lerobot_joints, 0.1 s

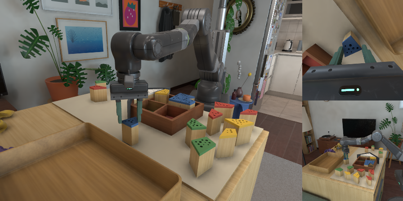R joints 10 61 34 0 85 -45, 746 -188 92, 0 0 -100, 57 -82 0, 50. Torso joints 433. Base. Camera 1226 74 354, -87 -34 -35, -37 93 2
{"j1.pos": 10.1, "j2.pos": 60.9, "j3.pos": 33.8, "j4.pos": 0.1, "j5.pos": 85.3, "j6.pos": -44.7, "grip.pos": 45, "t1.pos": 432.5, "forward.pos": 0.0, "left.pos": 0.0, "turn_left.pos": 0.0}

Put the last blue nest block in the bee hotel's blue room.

{"j1.pos": 9.8, "j2.pos": 58.4, "j3.pos": 36.6, "j4.pos": 0.1, "j5.pos": 85.0, "j6.pos": -47.9, "grip.pos": 36, "t1.pos": 432.7, "forward.pos": 0.1, "left.pos": 0.0, "turn_left.pos": 0.0}
